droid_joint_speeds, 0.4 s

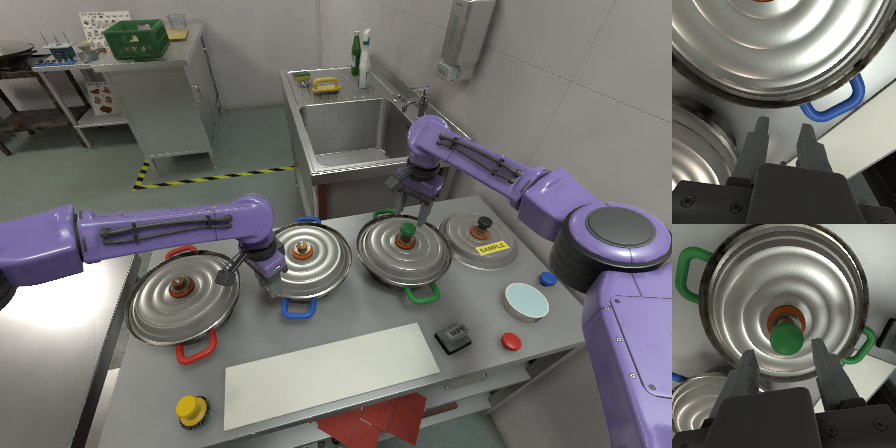R joints 101 23 72 51 -41 -104 104, 659 -210 196, 0 0 -100, -71 -70 0, 54. L joints 108 34 62 98 -53 -84 37, 508 130 129, 0 0 -100, -71 -70 0, 30. Torso joints 762. Base. Camera 132 -4 682, 72 -3 -70, -4 -100 0

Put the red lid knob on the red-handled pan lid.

[0.00, 0.01, 0.00, 0.00, 0.00, 0.00, -0.01, 0.42, 0.00, -0.01, 0.00, -0.01, 0.00, 0.00, 0.01, 0.68, 0.000, 0.000, 0.000, -0.062]
